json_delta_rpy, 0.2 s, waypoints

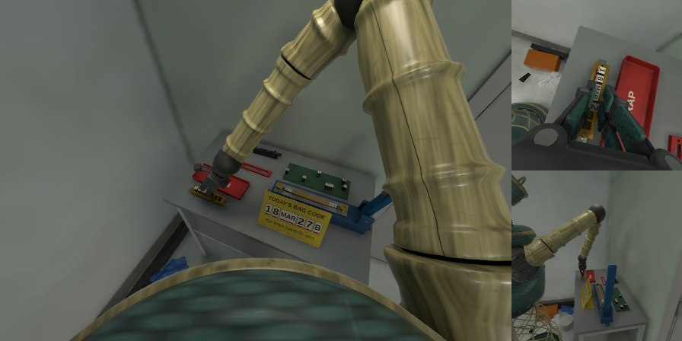R 607 168 79, 22 45 -87, 90 -44 0, 14. Base. Head -2 49. Camera 128 -4 731, 65 -3 -76, -4 -100 0

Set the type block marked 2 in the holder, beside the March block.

{"arm": {"position": {"x": 0.1, "y": 0.0, "z": -9.2}, "grip": 0.08}, "head": {"pan": 0.1, "tilt": -0.1}}
